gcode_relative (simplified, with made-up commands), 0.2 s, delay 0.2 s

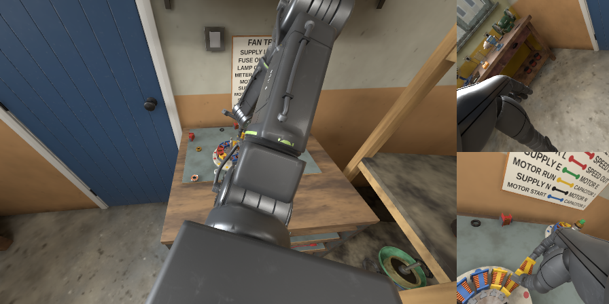R 164 -665 971, 24 -9 -97, -32 -95 0, 14, tips 13 21 104, 13 58 105, 6 38 53, -8 35 47, -18 35 43. L 503 262 1067, 0 0 -100, -100 0 0, 81, tips 13 10 103, 18 -89 104, 3 -90 105, -11 -90 102, -24 -88 86. Base. Head -75 43. Camera 72 -81 1406, 19 -71 -68, -97 -26 0

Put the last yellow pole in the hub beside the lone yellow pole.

T1 G91 G1 X12.1 Y29.7 Z-3.4 A0.3 B-0.1 C5.1 S0.0
T2 G91 G1 X-0.3 Y0.3 Z0.1
